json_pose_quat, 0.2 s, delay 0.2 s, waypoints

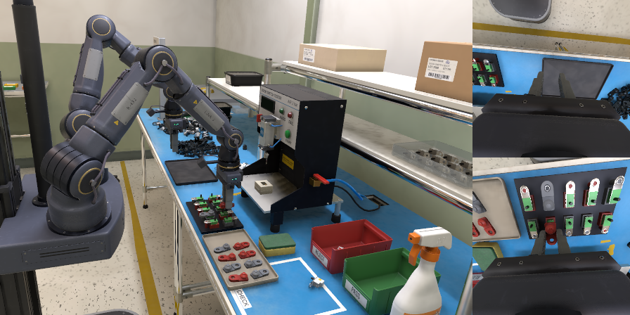R 500 -68 66, 0 0 -100, -2 100 0, 21. L 389 271 153, 0 0 -100, -2 100 0, 30. Base. Camera 139 -1120 622, 32 88 -34, 94 -33 5
{"right": {"position": [0.500, -0.068, 0.066], "rotation": [0.000, -0.010, 1.000, -0.001], "gripper": 0.021}, "left": {"position": [0.389, 0.271, 0.153], "rotation": [0.002, -0.009, 1.000, 0.000], "gripper": 0.030}, "base": [0.000, 0.000, 0.000]}

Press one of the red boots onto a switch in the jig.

{"right": {"position": [0.500, -0.068, 0.046], "rotation": [0.001, -0.015, 1.000, 0.000], "gripper": 0.000}, "left": {"rotation": [-0.001, -0.009, 1.000, -0.002], "gripper": 0.031}, "base": [0.000, 0.000, -0.001]}
